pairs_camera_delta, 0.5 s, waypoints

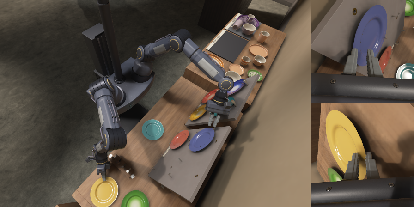R -332 488 984, 2 96 28, -11 -28 95, 12. L 306 110 805, -16 92 36, -98 -20 7, 17. Base. Camera 1147, 6 -50 -86

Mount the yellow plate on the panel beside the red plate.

R: position x=+11 y=-50 z=-81 rotation rx=+2.1 ry=+4.4 rz=+2.1 grip=-12 | L: position x=-81 y=-26 z=+91 rotation rx=+4.4 ry=-23.2 rz=+3.6 grip=+5 | base forward=+0 left=+0 turn_left=+0.0
